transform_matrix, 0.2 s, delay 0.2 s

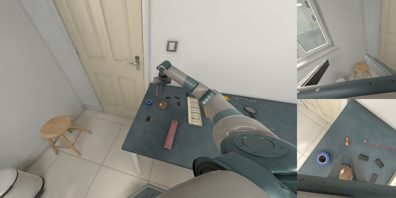R 689 -451 90, 21 -7 -97, -27 -96 2, 29. L 398 513 556, 91 27 -31, 25 -96 -11, 128. Base. Head -28 42. Camera 129 -41 634, 65 -35 -67, -47 -88 0
right matrix: 0.940 -0.269 0.210 0.689 -0.259 -0.963 -0.074 -0.451 0.222 0.015 -0.975 0.090; gripper: 0.029
left matrix: 0.325 0.250 0.912 0.398 -0.024 -0.962 0.272 0.513 0.945 -0.110 -0.307 0.556; gripper: 0.128
base: 0.000 0.000 0.000
head: -0.489 0.735

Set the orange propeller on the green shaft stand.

right matrix: 0.976 -0.217 0.029 0.756 -0.216 -0.976 -0.013 -0.466 0.031 0.007 -0.999 0.075
left matrix: 0.324 0.250 0.913 0.397 -0.023 -0.962 0.271 0.513 0.946 -0.109 -0.306 0.556
base: 0.000 0.000 0.001
head: -0.487 0.734
